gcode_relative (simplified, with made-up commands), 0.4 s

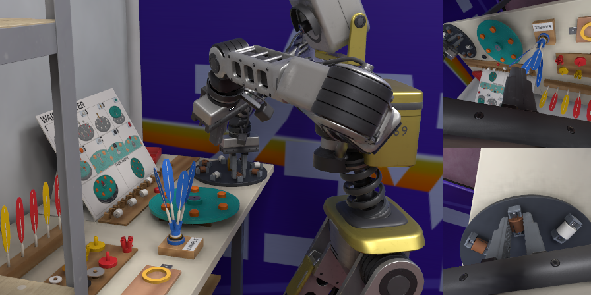R 189 -431 31, 0 0 -100, 98 18 0, 18. L 310 99 291, 6 -57 -82, 77 55 -33, 0. Base. Camera 416 1164 582, -10 -95 -28, -99 11 1

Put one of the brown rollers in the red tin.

T1 G91 G1 X19.4 Y-20.4 Z36.4 A0.2 B-2.5 C-8.3 S0.0
